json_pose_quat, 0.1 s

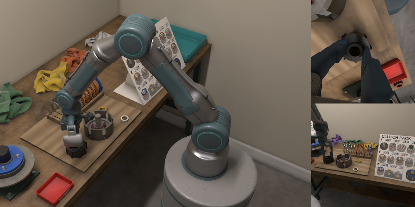R 457 287 62, -6 5 -100, -83 55 8, 39. Base. Camera -407 745 1108, 52 -55 -65, -69 -72 5
{"arm": {"position": [0.457, 0.287, 0.062], "rotation": [0.017, 0.475, -0.879, -0.035], "gripper": 0.039}, "base": [0.000, 0.000, 0.000]}

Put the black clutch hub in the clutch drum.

{"arm": {"rotation": [0.015, 0.475, -0.880, -0.031], "gripper": 0.030}}
